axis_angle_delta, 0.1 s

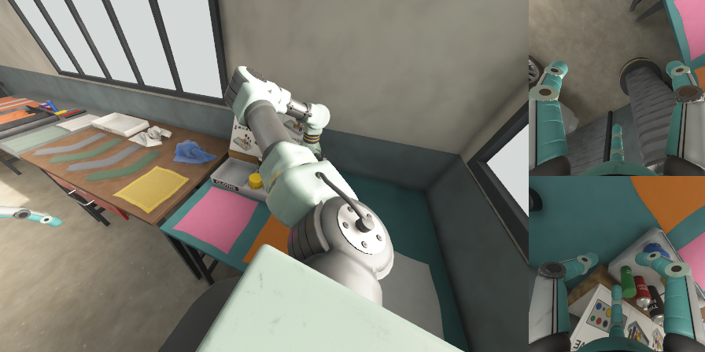R 208 -666 172, 0 0 -100, 92 38 0, 62, tips 0 -39 146, 33 19 147, -34 19 146. L 549 46 348, 0 0 -100, 0 -100 0, 142, tips 0 82 147, 71 -41 147, -71 -41 147. Base. Head -60 42. Camera 68 -75 664, 37 -64 -67, -87 -50 0

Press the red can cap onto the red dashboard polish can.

right position: -5.7 2.5 -0.5; rotation: 0.18 0.12 0.98 2.6; gripper: 6.2; thumb: 0.0 0.0 0.0; index: 0.0 0.0 0.0; middle: 0.0 0.0 0.0
left position: 0.0 0.0 0.0; rotation: -0.67 -0.74 0.06 0.1
base: 0.0 0.0 0.0
